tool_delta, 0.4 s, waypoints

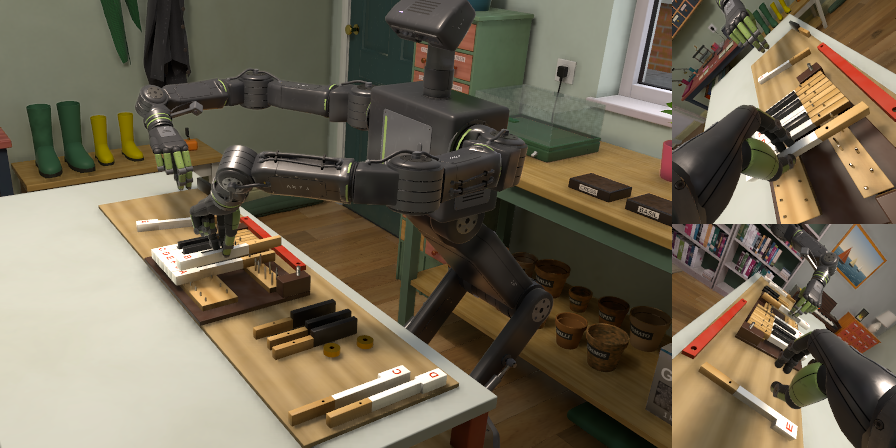R -332 558 1501, 16 95 -26, 44 -30 -84, 19, tips 15 30 124, 24 64 126, 7 63 125, -10 40 66, -22 39 60. L -196 578 1210, 0 100 2, 56 1 -83, 7, tips 15 -35 124, 24 -57 125, 7 -58 125, -10 -43 56, -22 -42 51. Base. Camera 675, 1 40 92, 100 -4 0

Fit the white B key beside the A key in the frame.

R501502499500500500500t500501500m500500500r500500500l501500500 L499501509501499501493t501487496i499506498m499506498r500500500l500500500 B500500500
